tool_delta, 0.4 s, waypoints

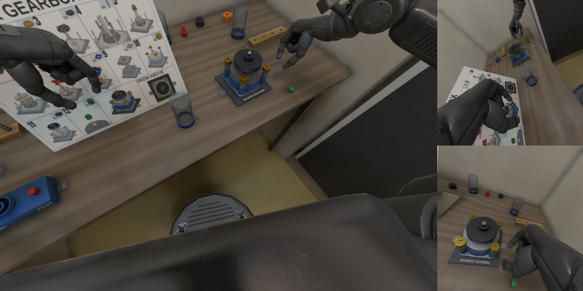R 199 334 425, -28 96 -7, -25 0 97, 14, tips 15 26 124, 16 68 125, 6 44 74, -10 40 66, -21 39 60. L -251 251 212, 0 100 1, -67 1 -74, 21, tips 15 -21 125, 15 -72 126, 6 -43 74, -10 -40 66, -21 -39 60. Base. Head -12 59. Camera 448, 2 91 40, 100 -3 0

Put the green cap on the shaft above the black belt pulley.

R428473542502470489503t500498500i500502500m500500500r500500500l500500500 L500500500500500500500t500500500i500500500m500500500l500500501 B500500500
